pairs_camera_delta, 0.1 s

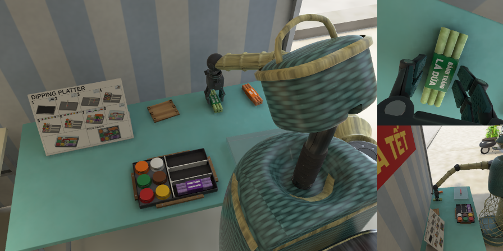R 137 -148 1750, 3 67 74, 97 -20 14, 61. Base. Camera 2039, -3 -67 -74

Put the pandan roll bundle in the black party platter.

position x=+0 y=+0 z=+0 rotation rx=+0.1 ry=+0.0 rz=+0.1 grip=-22 | base forward=+0 left=+0 turn_left=+0.0
